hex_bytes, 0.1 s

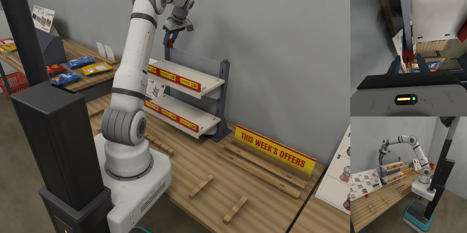R -31 379 1282, -32 90 30, -68 0 -73, 44. Base. Camera 810, 0 54 84, 100 0 0

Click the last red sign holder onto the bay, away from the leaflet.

7D97FF7B380080080098C800800800
